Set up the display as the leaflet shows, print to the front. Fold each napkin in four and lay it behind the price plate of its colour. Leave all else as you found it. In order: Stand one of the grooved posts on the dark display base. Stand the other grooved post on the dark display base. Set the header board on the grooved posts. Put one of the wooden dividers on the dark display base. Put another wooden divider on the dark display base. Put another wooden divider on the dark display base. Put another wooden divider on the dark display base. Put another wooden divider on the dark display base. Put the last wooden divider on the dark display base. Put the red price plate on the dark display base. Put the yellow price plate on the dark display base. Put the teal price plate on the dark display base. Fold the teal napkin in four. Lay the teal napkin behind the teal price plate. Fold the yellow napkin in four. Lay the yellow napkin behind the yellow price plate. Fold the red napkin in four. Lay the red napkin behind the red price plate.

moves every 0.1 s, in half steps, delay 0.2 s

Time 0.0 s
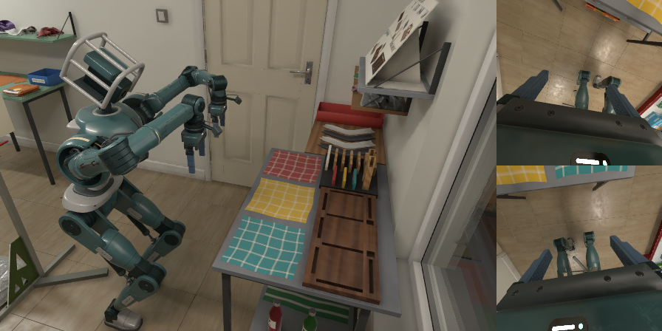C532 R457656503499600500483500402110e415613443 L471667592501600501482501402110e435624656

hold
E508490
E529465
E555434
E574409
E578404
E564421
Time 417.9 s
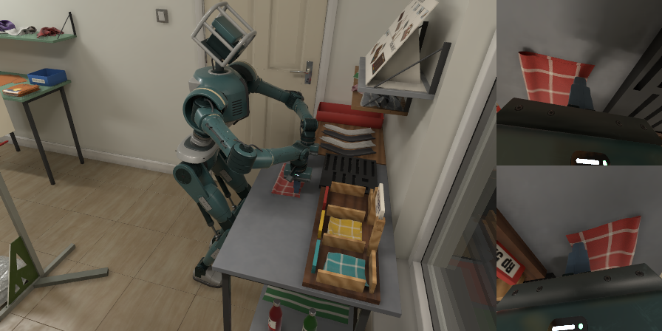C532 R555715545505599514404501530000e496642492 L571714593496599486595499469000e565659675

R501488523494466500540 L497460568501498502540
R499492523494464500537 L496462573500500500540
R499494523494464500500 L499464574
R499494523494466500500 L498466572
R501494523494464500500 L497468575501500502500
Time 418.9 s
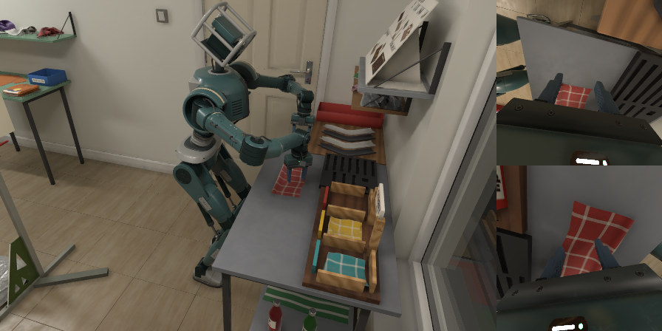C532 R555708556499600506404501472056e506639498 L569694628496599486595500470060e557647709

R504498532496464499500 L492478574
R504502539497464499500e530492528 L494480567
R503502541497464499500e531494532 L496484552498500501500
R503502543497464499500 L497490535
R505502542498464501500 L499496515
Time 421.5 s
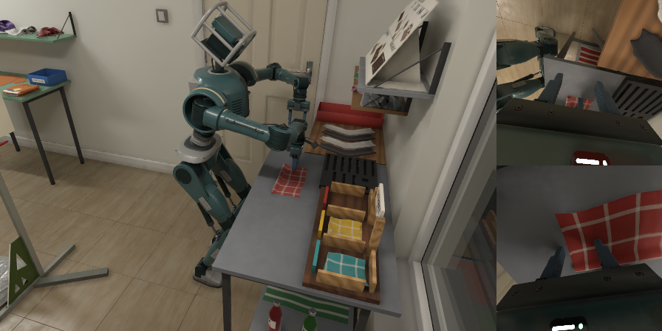C532 R560717595499600498471498404056e530643531 L567686652496599485595500470060e540638729

R500502500
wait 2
R500502500
R500504500
R500506500
R500508500
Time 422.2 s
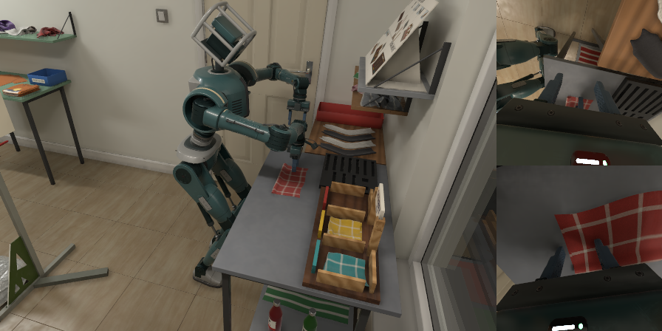C532 R560718595499600498471498404056e530644531 L567686652496599485595500470060e540638729

R499508498
R499508498
hold
hold
hold
hold
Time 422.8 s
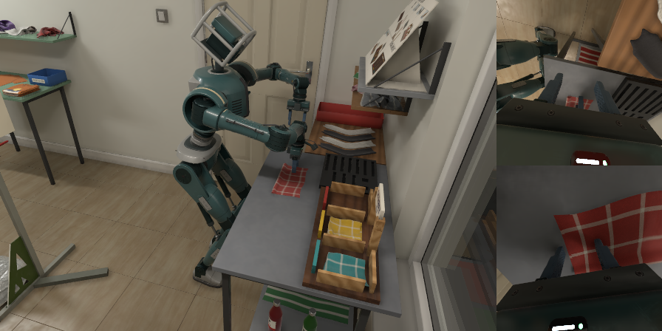C532 R560719595499600497471497404056e530644532 L567686652496599485595500470060e540638729

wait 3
R499508496500500500500
R498506494498500501495
R498506492
R497508490498500501492
R496506489
R497506490498500501492
R496506489
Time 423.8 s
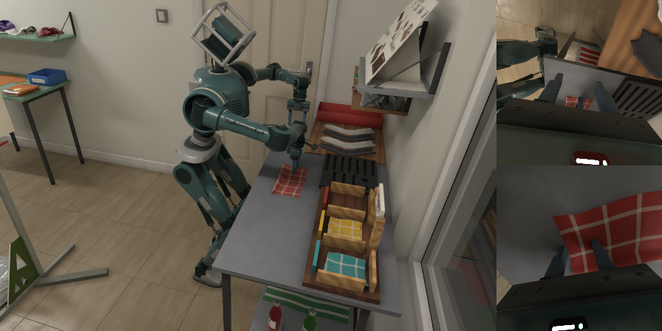C532 R560719595499600497471497404046e529644531 L567686652496599485595500470060e540638729

R497508490498500501495
R497506490
R498506492496500501495
R497506490
R498508492
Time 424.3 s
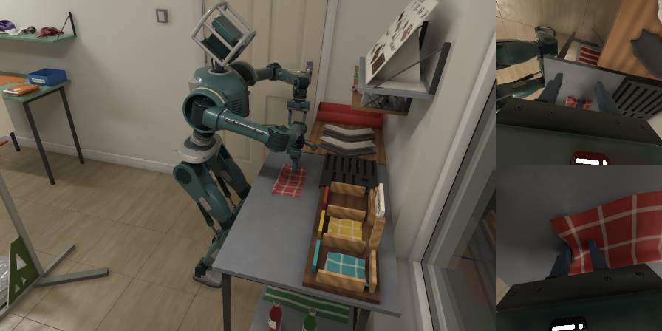C532 R559719593499600496471496404031e529644530 L567686652496599485595500470060e540638729

hold
hold
R497506490497500503490
R496508489497500503490
R497506490496500501496
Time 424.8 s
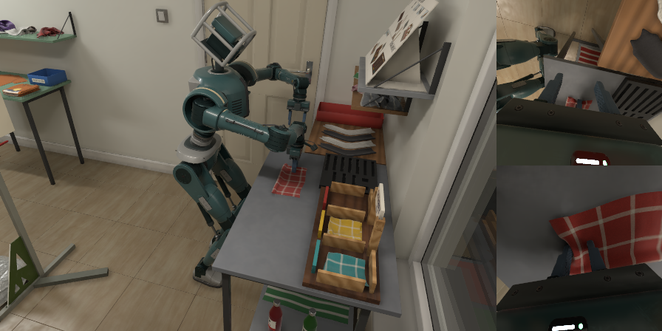C532 R559719592499600496471496404026e529644530 L567686652496599485595500470060e540638729

R499506490
R499506490494500502493
R498506488494500502500
R496506487492500502494
R494506483490500503494
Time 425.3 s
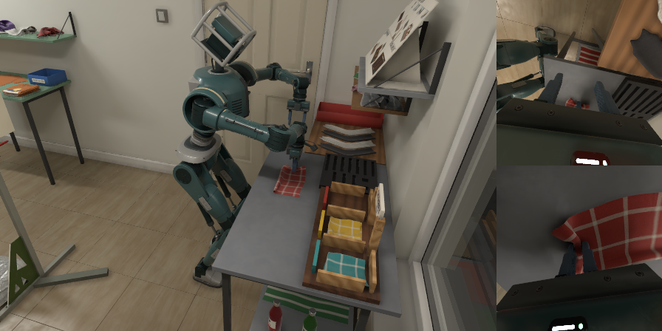C532 R559719591498600493471493404013e529643530 L567686652496599485595500470060e540638729

R498506486492500502500
R499506490
hold
hold
hold
hold
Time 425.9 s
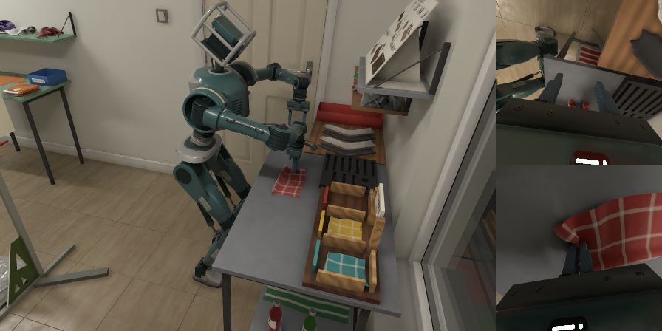C532 R558719590496599490472489405005e529643530 L567686652496599485595500470060e540638729

R499496496498500501500
R498490494
R499480496497500499495
R498474494
R498470492
R499468490
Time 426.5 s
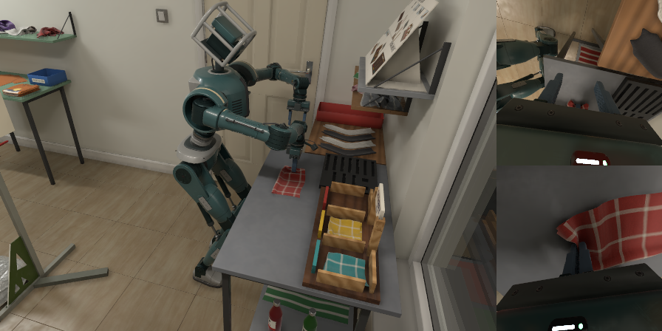C532 R558717589496599489471488405003e529641530 L567686652495599485595500470060e540638729

R496470489
R496476489
R498486492
hold
hold
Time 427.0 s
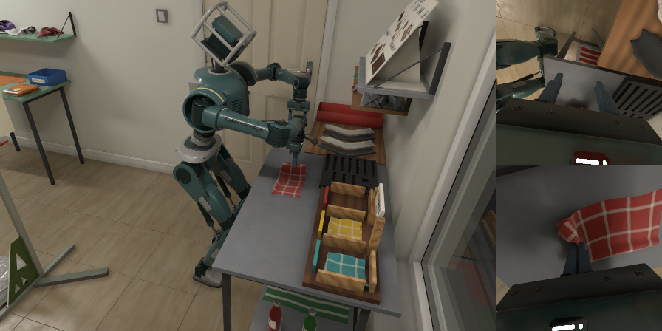C532 R557709586497599488471488405003e529637527 L567686652496599485595500470060e540638729

hold
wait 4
R499496496
R498492492503500501500
R496482487506498500500
R495474485510498497500
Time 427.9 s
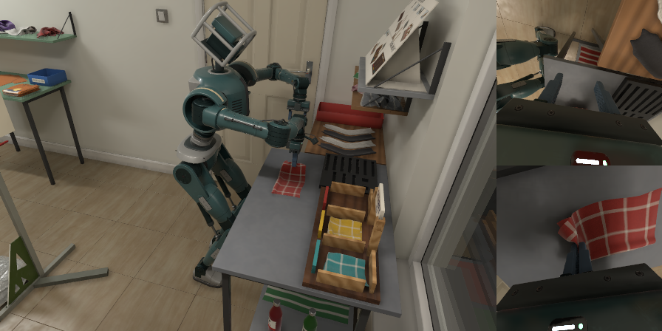C532 R557708585497599489471488405003e528637526 L567686652496599485595500470060e540638729

R494470481510498497500
R493468479510498497500
R493470477512498498500
R492474475512500498500
R491480471513500496500
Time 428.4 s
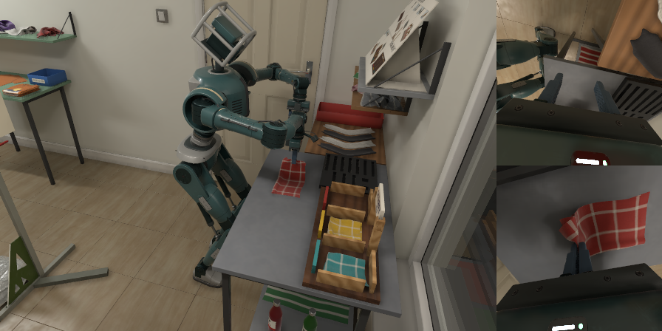C532 R556701581499600497473497404003e524634518 L567686652495599485595500470060e540638729

R490484470513500496500
R490488468516500497500
R490490468516500497500
R489494466515500495500
R490498468515500495500
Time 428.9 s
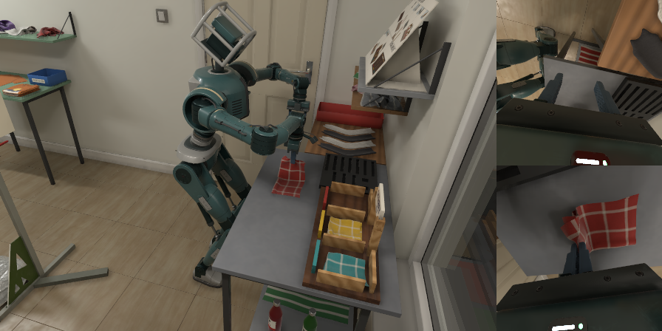C532 R553696573502599510473510404003e515633505 L567686652495599485595500470060e540638729

R490504468518500496500
R490508468518500496500
R489510466517500494500
R490510468517500494500
R490514470519500494500
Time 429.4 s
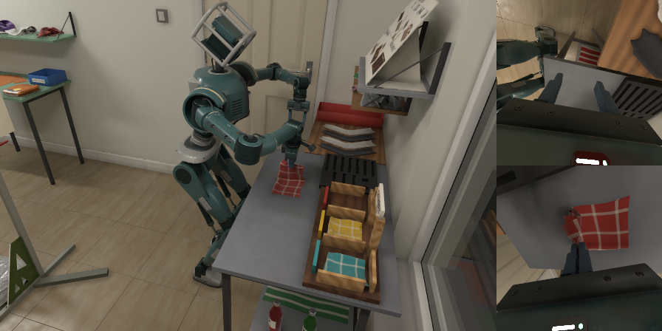C532 R550697564506597525474526407003e501636494 L567686652496599485595500470060e540638729

R493520471518500496500
R493524473516500497500
R495526477515500495500
R493528479515500495500
R493530479513500496500
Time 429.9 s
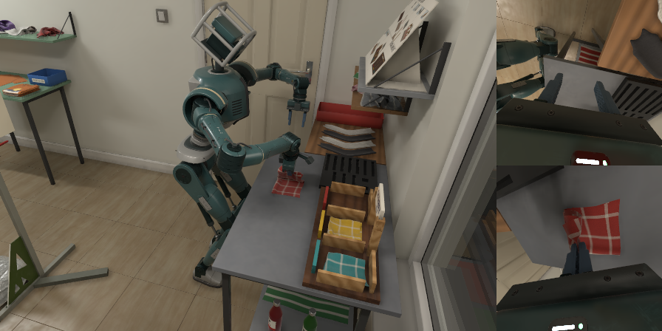C532 R548702557510591539475541412003e487640487 L567686652496599485595500470060e540638729

R494534481513500496500
R495534485511500496500
R496534489511500496500
R499532490510500497500
R500524494508500498500
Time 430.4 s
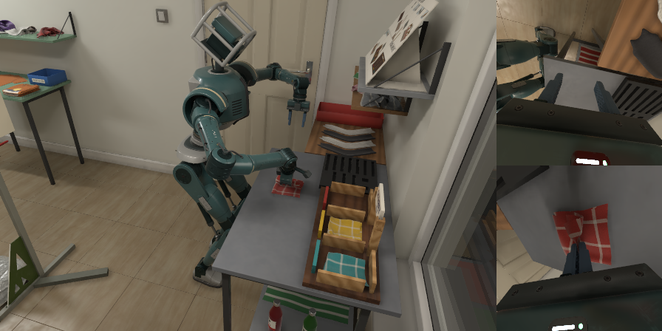C532 R546710552514585550477552418003e479644485 L567686652496599485595500470060e540638729

R499516496
R497508499502500499500
hold
hold
hold
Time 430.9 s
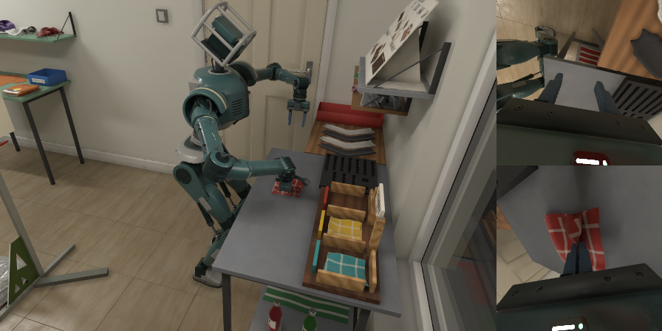C532 R546715551515583554478556420003e476647485 L567686652496599485595500470060e540638729

hold
R501496504500500500511
R503492510500500500526
R504490511
R504492513501500502525e511492501
R502492514
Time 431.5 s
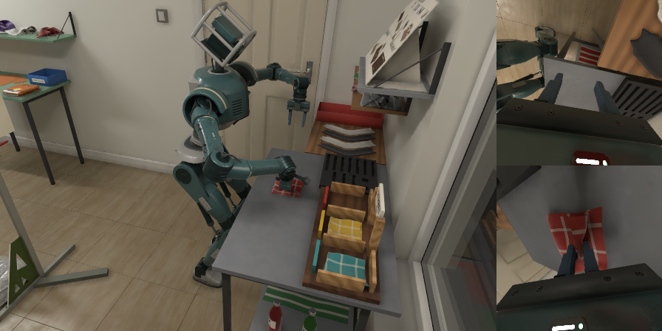C532 R546714552515583554478556420020e477647485 L567686652496599485595500470060e540638729

R504492511
hold
R501498502
hold
hold
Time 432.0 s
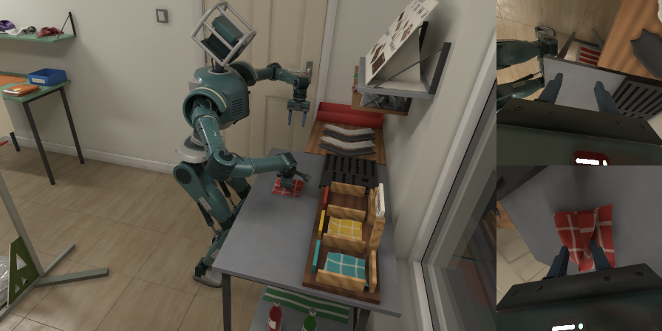C532 R547712554515583554477556420040e479645485 L567686652495599485595500470060e540638729

R498498494
R496496487499500498500
R494490475
R491486467
R491478467498500501500
R493472473494500502500
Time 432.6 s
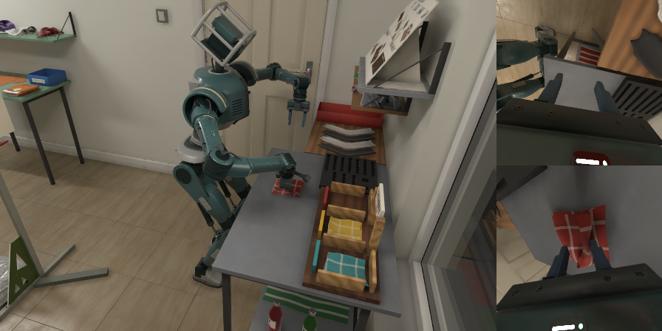C532 R546711551515583554478556420040e476645485 L567686652496599485595500470060e540638729

R494470483486498502500
R497472490477498505500
R499474498471500509500
R500476500470500510500
R500482500475500506500
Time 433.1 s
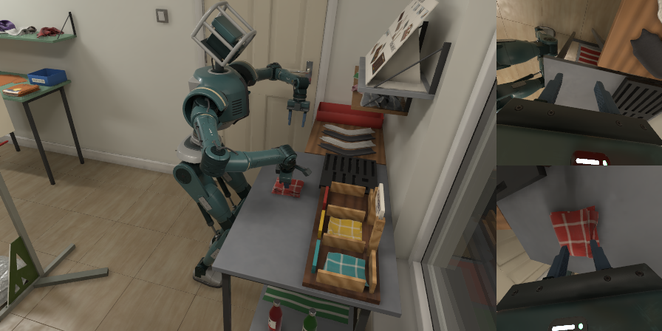C532 R544704546512589544477545414040e474640483 L567686652496599485595500470060e540638729

R500488500482500504500
hold
hold
hold
R504504505496500501460
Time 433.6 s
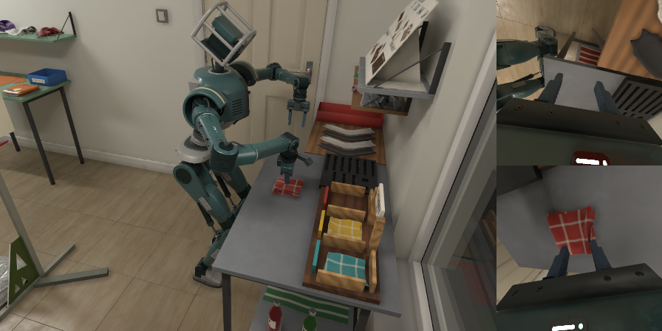C532 R544700546508596528475530408040e481637485 L567686652496599485595500470060e540638729

R508508510490500503500
R514512518481502506500
R518518524473502509500
R521524525469500508500e583498541
R518528524469500508500e579494544
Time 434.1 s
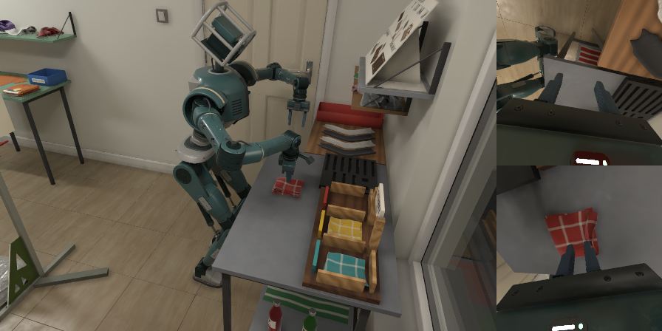C532 R546702548505598519474520406015e487638487 L567686652496599485595500470060e540638729

R513534521471500507500e572504548
R509540516473502507500e562512547
R503544510481500506500
R501544504489500504500
R501534502
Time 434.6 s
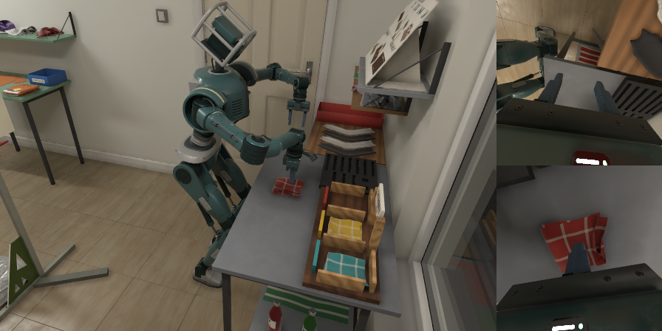C532 R550711554498600493473493404000e506638498 L567686652496599485595500470060e540638729

R501522502
R500510500500500500500
hold
hold
hold
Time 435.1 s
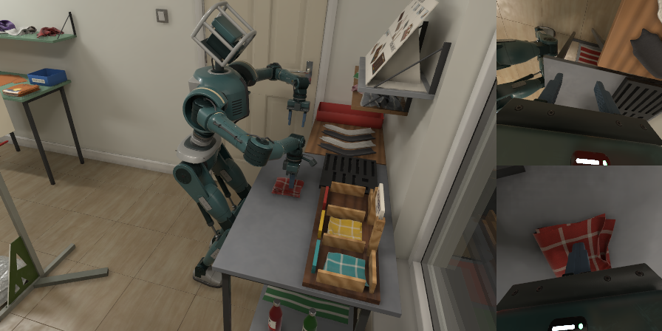C532 R550717554497599490473489404000e510642502 L567686652496599485595500470060e540638729

R500500500
R500502500
R500504500
R500504500
R500504500
R500504500
R500504500
R500504500
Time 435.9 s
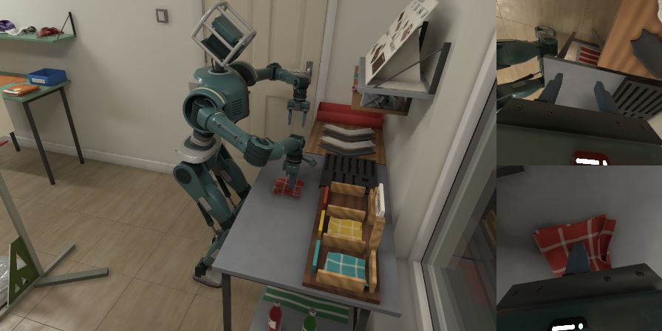C532 R550718554497599490473489404000e510642502 L567686652496599485595500470060e540638729

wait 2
R499504496
R498504492
R497504490
R496502489
R496502487
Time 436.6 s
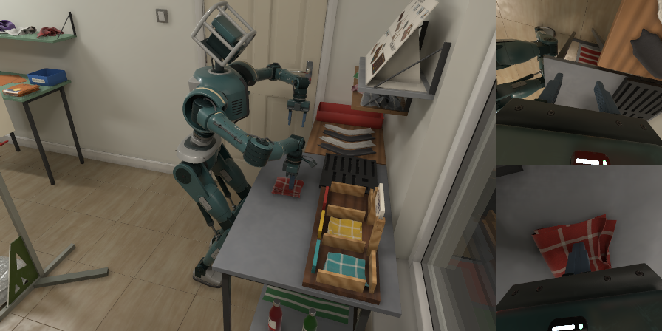C532 R550719553497599490473489404000e509642501 L567686652496599485595500470060e540638729

R496504487
R496502489502500499513
R496502487504500499500
R495502485506500498520
R496502489506500498500
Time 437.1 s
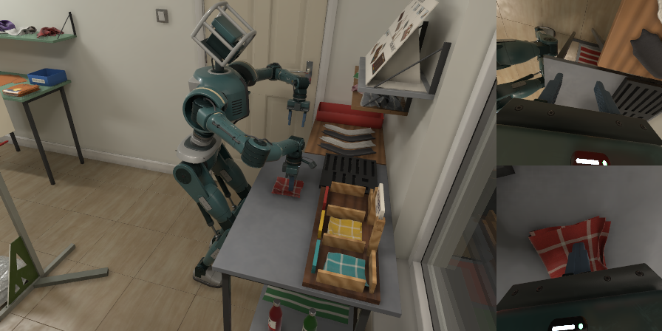C532 R549718551497599490473490404000e507642500 L567686652496599485595500470060e540638729

R498502492506500498511
R498504492
R498502492503500501506
R498502492
R498504494502500499506
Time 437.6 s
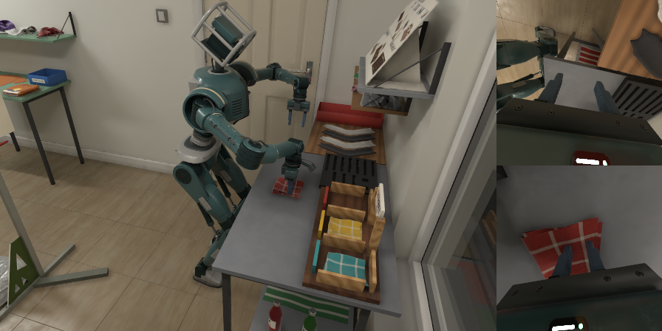C532 R549718548499600495473495404028e503642496 L567686652496599485595500470060e540638729

R498502492
R498502494
hold
hold
hold
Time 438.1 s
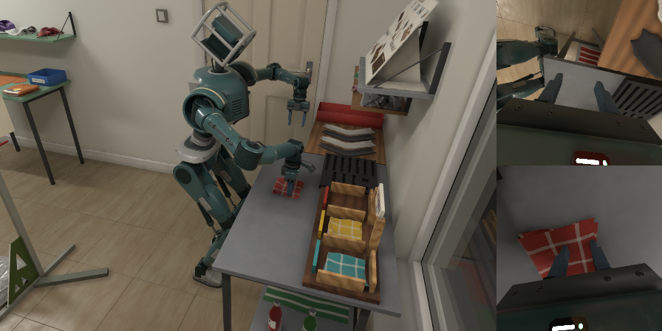C532 R548718546499600496473496404039e501642495 L567686652496599485595500470060e540638729

R500496500
R500488500
R501474504
R501466508
R502466518
R505472528500500500509
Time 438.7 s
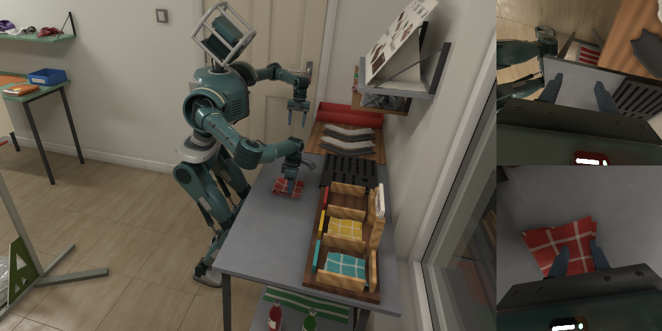C532 R548715547499600496473496404039e501640495 L567686652496599485595500470060e540638729

R504482539
R505492547500502500500
R506498551
R505500549500502500500
R506504544
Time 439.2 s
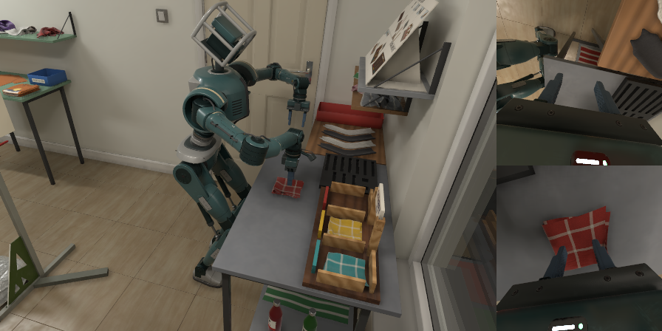C532 R549710556499600496472496404048e506639498 L567686652496599485595500470060e540638729

R506510538
R504514526
R502514514
hold
hold
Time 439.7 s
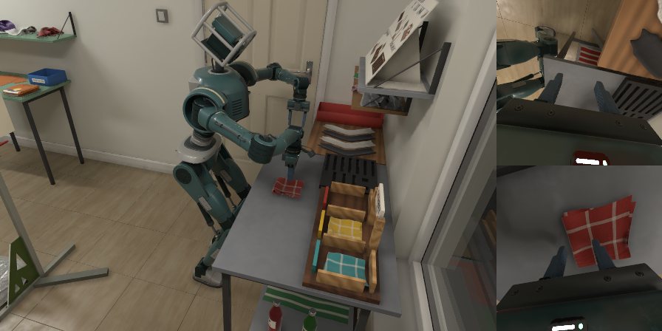C532 R551712565499600496472496404048e513641505 L567686652496599485595500470060e540638729

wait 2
R501508502
R501516504
R501520502
R500520500
R500518500
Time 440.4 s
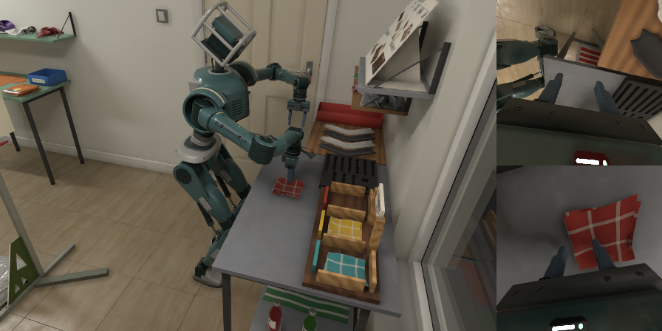C532 R551714566499600496472496404048e514642506 L567686652496599485595500470060e540638729

R501514502
hold
R500502500
hold
hold
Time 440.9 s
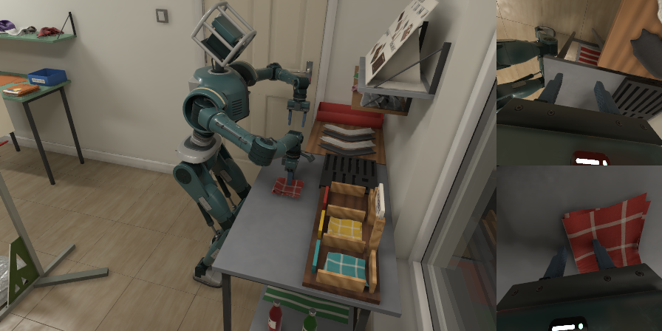C532 R551718566499600496472496404048e514644506 L567686652496599485595500470060e540638729

R499502498
R499504498
R500506500
R500506500
R500506500
R500506500
R500508500
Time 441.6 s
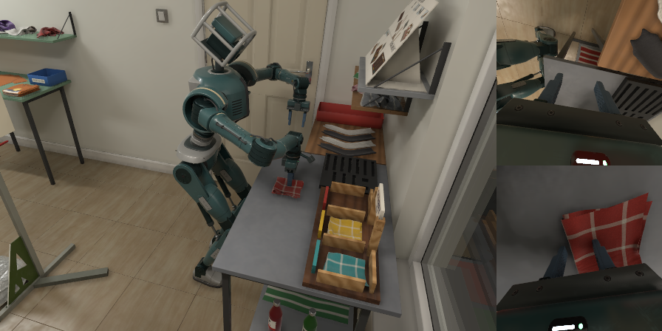C532 R551719566499600496472496404048e514645506 L567686652496599485595500470060e540638729

hold
R500506500
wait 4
R499506498
R499506496500502500495
R498506494
R498506492500500500490
R498504492
R498506494500500500495
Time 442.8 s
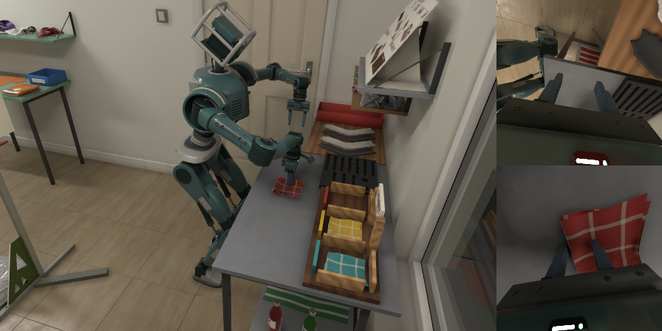C532 R551719565499600496471496404044e514645506 L567686652496599485595500470060e540638729

R498506492
R498506494498500501493
R498504492
R498506494498500501495
R498506494
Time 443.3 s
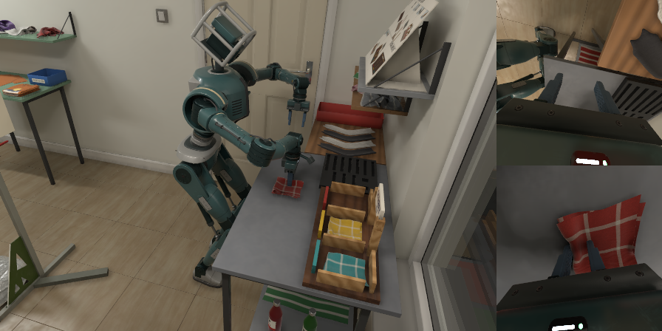C532 R550719564499600495471494404027e513645505 L567686652496599485595500470060e540638729

R498506494498500501494
R498504492496500501500
R496506495496500501496
R498506492496500501500
R497504490494500502493
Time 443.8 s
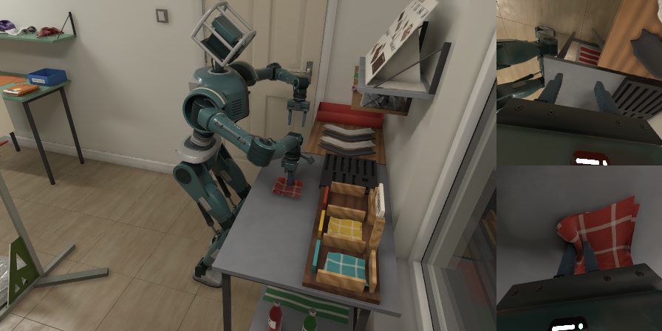C532 R550719562498600493471492404016e513644505 L567686652496599485595500470060e540638729

R496504489492500502493
R498504488
R498504492496500501500
R498506494
hold
